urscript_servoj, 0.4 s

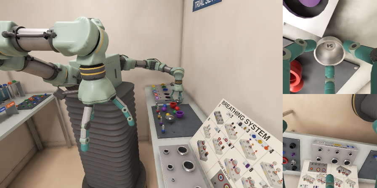R joints 5 121 3 110 -91 105 76, 330 -462 337, 0 0 -100, 0 100 0, 142, tips 0 -82 147, 71 41 147, -71 41 147. L joints 65 62 -75 95 -133 101 76, 473 404 33, 0 0 -100, 26 97 0, 51, tips 0 33 147, 30 -17 147, -29 -16 147. Torso joints 365. Base. Camera 558 -761 583, -31 87 -39, 95 31 -5
servoj([0.0819, 2.1144, 0.0529, 1.9240, -1.5870, 1.8258, 1.3247]) # right
rq_move(0) # right
set_thumb([0.000, -0.082, 0.147]) # right
set_index([0.071, 0.041, 0.147]) # right
set_middle([-0.071, 0.041, 0.147]) # right
servoj([1.1386, 1.0846, -1.3150, 1.6642, -2.3271, 1.7581, 1.3284]) # left
rq_move(164) # left
set_thumb([0.000, 0.033, 0.147]) # left
set_index([0.030, -0.017, 0.147]) # left
set_middle([-0.029, -0.016, 0.147]) # left
set_torso([0.365])
set_base([0.000, 0.000, 0.0000])

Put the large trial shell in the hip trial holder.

servoj([1.1564, 1.0900, -1.3154, 1.6734, -2.3259, 1.7787, 1.3217]) # left
rq_move(195) # left
set_thumb([0.000, 0.016, 0.142]) # left
set_index([0.012, -0.007, 0.140]) # left
set_middle([-0.011, -0.006, 0.140]) # left
set_base([0.000, 0.000, -0.0002])
